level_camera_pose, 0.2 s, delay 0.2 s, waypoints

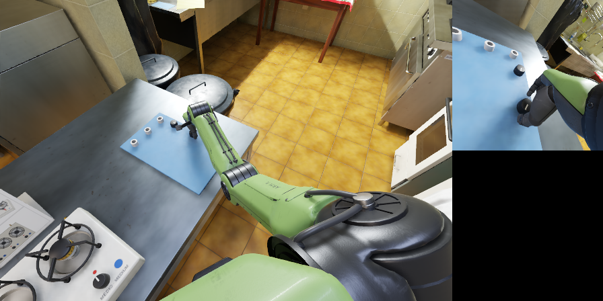R -149 643 562, 0 100 0, -46 0 89, 31, tips 15 15 124, 15 79 125, 6 43 74, -10 40 66. Base. Head -26 54. Camera 672, 0 81 58, 100 0 0
R463661390500600500454500589031t500500500i500500500m500500500r500500500 B500500500 E500500

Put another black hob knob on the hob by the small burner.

R463661390500600500454500589003t500512500i500486500r500500499
